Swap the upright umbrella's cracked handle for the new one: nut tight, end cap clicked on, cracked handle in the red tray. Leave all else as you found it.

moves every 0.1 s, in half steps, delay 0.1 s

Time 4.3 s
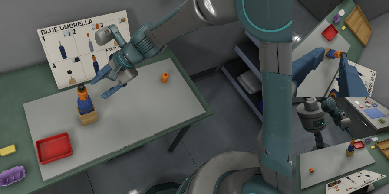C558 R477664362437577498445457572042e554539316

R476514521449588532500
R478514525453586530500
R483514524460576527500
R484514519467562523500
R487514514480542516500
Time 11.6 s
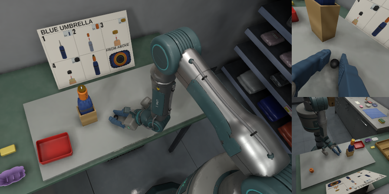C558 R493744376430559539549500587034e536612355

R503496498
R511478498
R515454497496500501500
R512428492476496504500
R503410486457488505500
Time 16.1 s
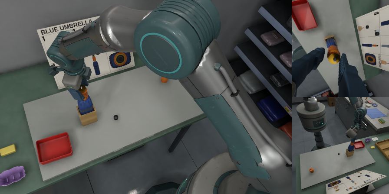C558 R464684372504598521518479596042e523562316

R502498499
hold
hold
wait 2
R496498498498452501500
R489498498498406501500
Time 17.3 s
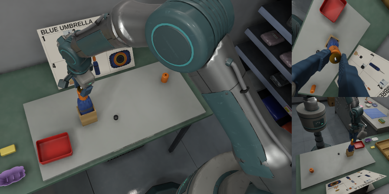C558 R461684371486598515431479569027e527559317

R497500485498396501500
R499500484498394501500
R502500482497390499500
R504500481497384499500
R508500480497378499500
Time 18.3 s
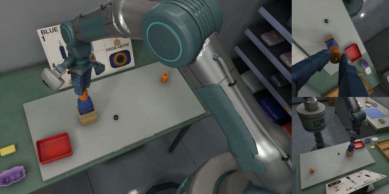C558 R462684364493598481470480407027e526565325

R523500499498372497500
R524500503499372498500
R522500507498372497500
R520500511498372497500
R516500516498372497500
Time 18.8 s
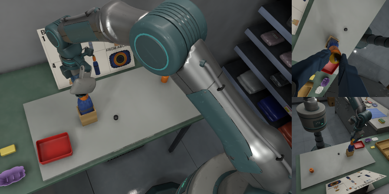C558 R466684365514598486571481432027e521570324

R512500518498372497500
R508500519499372496500
R504500519501372497500
R499500520501372497500
R495500518501372497500
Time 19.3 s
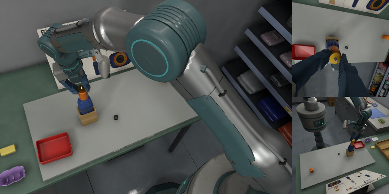C558 R467684369518598507592480534027e520568319

R495500513501398497500
R498500508502446499500
R503500505502484499500
hold
hold
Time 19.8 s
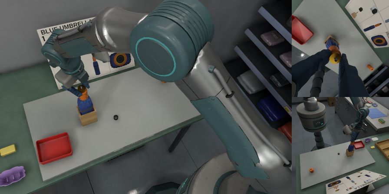C558 R466684371512598516558480579027e521564317

R504500502502502499514
hold
hold
hold
R506496498500508500500
R512496496500550500500
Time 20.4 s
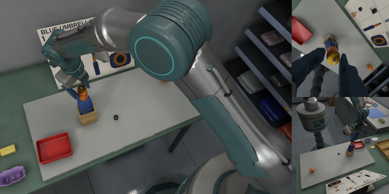C558 R466685371513598517559479578041e521564317

R520498494503596501500
R518498488502622499500
R512498479500628500500
R506498477500628500500
R500498476500628500500
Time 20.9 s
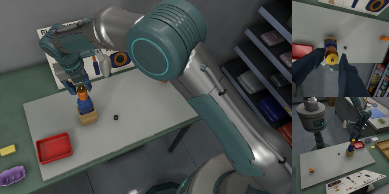C558 R469684369521598504597479515041e520568320

R494498477500626500500
R491498480500626500500
R487496485501628502500
R484498487501628502500
R482496491501628502500
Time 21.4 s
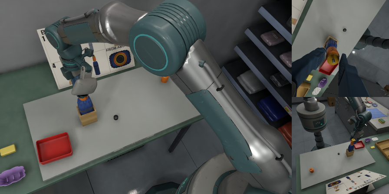C558 R466685364512598483555479419041e522570324

R479498495501626502500
R480498502501626502500
R482498505501628502500
R484498511501628502500
R486496515501626502500
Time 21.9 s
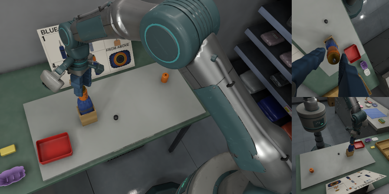C558 R461685363490598482451480415041e526565324

R491496518501624502500
R495496518503622501500
R499496520503616501500
R502498518503610501500
R507498517503608501500
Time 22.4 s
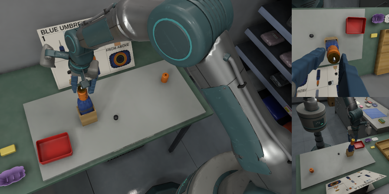C558 R459684368480598500402480503041e528560321

R510496515503606501500
R513496515503606501500
R516498513502606499500
R517498510502608499500
R519496506502612499500
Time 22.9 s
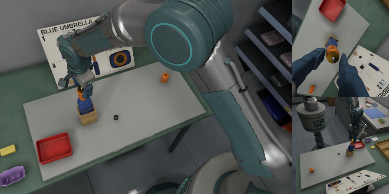C558 R461685372488598517444479580041e526559318

R524496503502616499500
R520498498502590499500
R511498495502546499460
R503498493
hold
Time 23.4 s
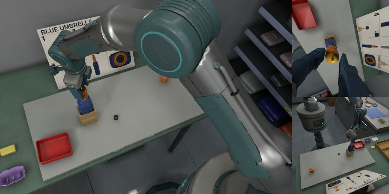C558 R464685373504598520518479596041e523562317

hold
hold
R500498500500470500500
R492498498500426500500
R488498496500394500500
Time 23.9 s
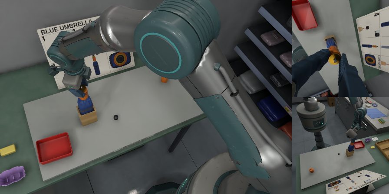C558 R464685372503598521512479597029e523562316

R488498494498388501500
R490498492498392501500
R490498490498396501500
R492498488498398501500
R495498486498396501500
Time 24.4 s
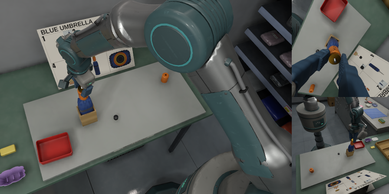C558 R461684371486598515429480568029e527559318

R499498484498394501500
R501498484497392502500
R503498483496386501500
R505498482497380499500
R510498483498376501500
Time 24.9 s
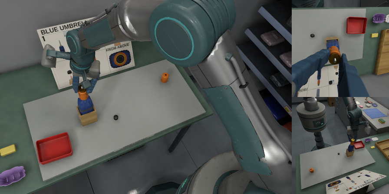C558 R460684367480598497404480483029e528560322

R513498484498374501500
R517498486497372499500
R518498490497372499500
R520498494497372499500
R520498498497372499500
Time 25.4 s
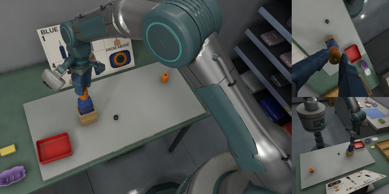C558 R463684364494598481472480406029e526566325

R519498504496372498500
R519498506496372498500
R517498510496372498500
R515498511498372497500
R512498514498374497500
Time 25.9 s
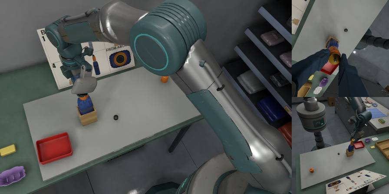C558 R466684365514598487572481434029e521571324

R509498516498374497500
R505498518498372497500
R501498516501372497500
R496500515501372497500
R495500513501384497500
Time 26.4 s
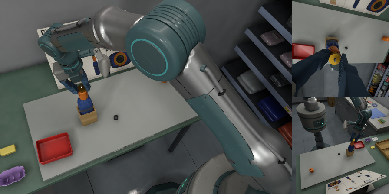C558 R467684369518598507591480536029e520568319

R498500508502426499500
R502500503502472499500
hold
hold
hold
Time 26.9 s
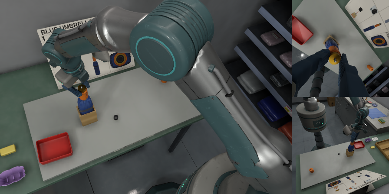C558 R466684371512598516558480579029e521564317

R504500499502502499512
hold
hold
hold
hold
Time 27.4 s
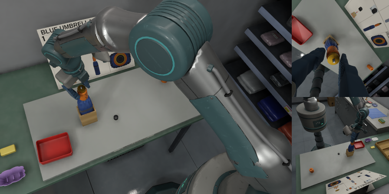C558 R466685371513598517559479578041e521565317

R508494497500530500500
R517496493501578502500
R519496489503616501500
R516498484502628499500
R509498477500628500500
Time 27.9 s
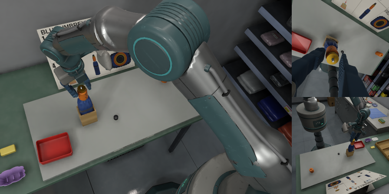C558 R468684370518598510587479544041e520567318

R503498476500628500500
R497496475500628500500
R492498478500628500500
R488498482501626502500
R485498486501626502500
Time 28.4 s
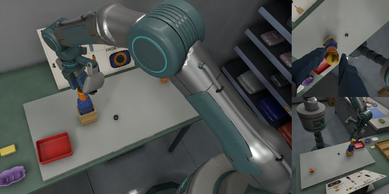C558 R468684365517598488577479440041e521570323

R483496490501628502500
R481498494501628502500
R479498498501626502500
R479498505501626502500
R481496511501628502500
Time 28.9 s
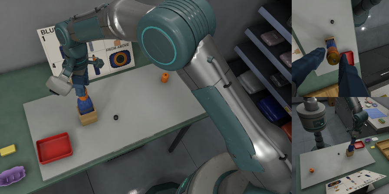C558 R463685363497598480480480404041e525567325

R486498515501628502500
R490496517502626503500
R492496517503624501500
R495496518503618501500
R501498519503612501500
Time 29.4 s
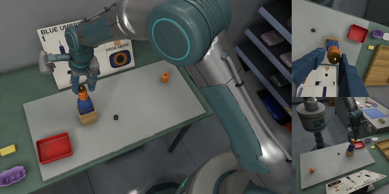C558 R459684367480598495405480475041e528561322

R505498518503608501500
R509496516503606501500
R512496514503606501500
R516498513503606501500
R518498512502606499500
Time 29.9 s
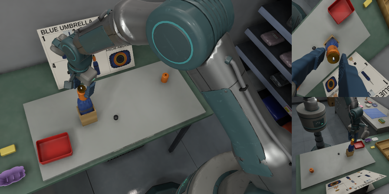C558 R460684371484598513425479563041e527559318

R518498509502610499500
R521496505502616499500
R522496500502606499500
R514496495502564499500
R507498493502524499460
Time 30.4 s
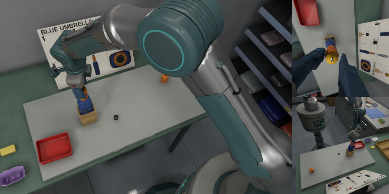C558 R464684373501598521508479598041e523561317

hold
hold
hold
hold
hold
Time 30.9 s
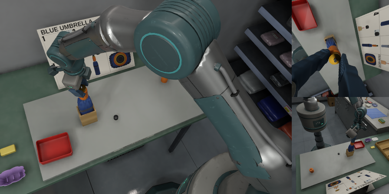C558 R464684372504598521518479596029e523562316

R501498502500486500500
R494498499500444500500
R489498498500404500500
R487498495498388501500
R490498492498390501500
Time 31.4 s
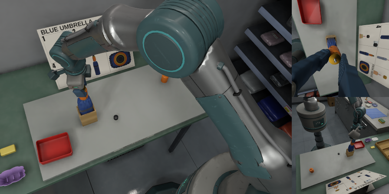C558 R463684372498598520484479597028e524560316

R492498491499394503500
R493498490499396503500
R494498487499396503500
R495498486498396501500
R497498485498394501500
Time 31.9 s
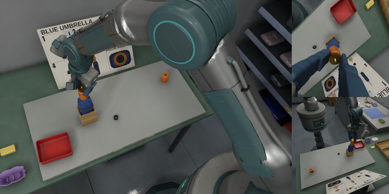C558 R460684370482598510413480545027e528558319

R501498484498388501500
R505498482498382501500
R508498483497378499500
R511498485497374499500
R515498487497372499500
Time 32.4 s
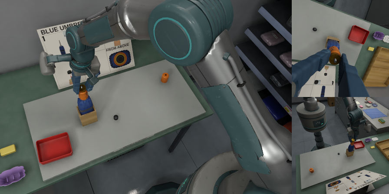C558 R460684366482598491415480451027e528562323

R518498490496372501500
R519498492497372499500
R521498495497372499500
R522498500496372498500
R519498504496372498500
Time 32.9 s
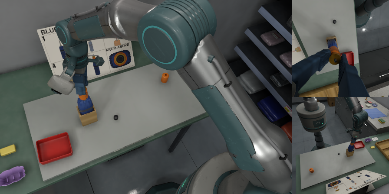C558 R464684364501598481507481402027e524568325

R517498508498372497500
R517498510498372497500
R515498514498372497500
R510498515499374496500
R506498515499374496500
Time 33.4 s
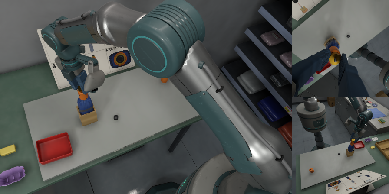C558 R467684367518598493591481464027e520570322

R502500518501372497500
R499500516501372497500
R496500515501374497500
R497500509501408497500
R501500504502456499500
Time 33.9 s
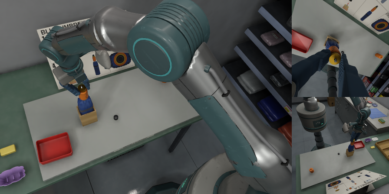C558 R466684371515598514573480565027e520566318

R504500502502490499500
hold
hold
hold
R504500499502502499514
hold
